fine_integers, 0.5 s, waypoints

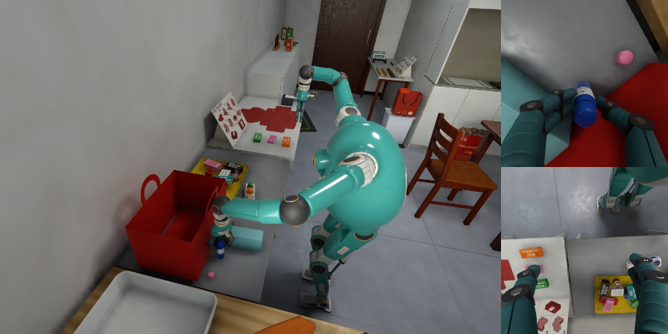R 298 -321 390, 0 0 -100, 0 100 0, 126, tips 0 -75 146, 12 74 147, -12 74 147. L 526 426 67, 5 5 -100, 70 71 7, 24, tips 0 22 145, 12 -19 147, -12 -19 147. Base. Camera 254 1112 986, 18 -80 -57, -97 -24 3
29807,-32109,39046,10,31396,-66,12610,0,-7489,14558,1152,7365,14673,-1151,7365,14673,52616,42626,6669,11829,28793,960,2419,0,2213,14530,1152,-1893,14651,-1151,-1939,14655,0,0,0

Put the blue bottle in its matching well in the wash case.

29791,-32104,39026,10,31395,-65,12610,0,-7487,14560,1152,7360,14675,-1151,7360,14675,52280,42025,9875,11974,28741,950,720,0,640,13980,1152,-681,14239,-1152,-737,14246,5,-1,0
